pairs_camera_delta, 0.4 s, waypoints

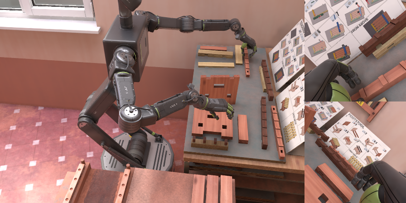R 332 66 1487, 38 67 64, 92 -37 -16, 37, tips 15 21 124, 21 73 126, 4 72 125, -12 73 121, -28 75 109. L 612 -302 2024, 3 76 65, -98 -9 16, 27, tips 15 -26 124, 24 -67 125, 6 -68 125, -10 -40 66, -21 -39 60. Base. Camera 1972, -4 -76 -65

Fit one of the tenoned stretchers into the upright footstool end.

R: position x=+0 y=+0 z=+0 thumb thumb_x=+0 thumb_y=-1 thumb_z=+0 middle middle_x=+0 middle_y=+1 middle_z=+0 ring ring_x=+0 ring_y=+0 ring_z=+0 little little_x=+0 little_y=+0 little_z=+0 | L: position x=+0 y=+24 z=+19 rotation rx=-0.2 ry=+0.2 rz=-0.9 grip=+1 thumb thumb_x=+0 thumb_y=+0 thumb_z=+0 index index_x=+0 index_y=+0 index_z=+0 middle middle_x=+0 middle_y=+0 middle_z=+0 ring ring_x=+0 ring_y=+0 ring_z=+0 little little_x=+0 little_y=+0 little_z=+0 | base forward=+0 left=+0 turn_left=+0.0
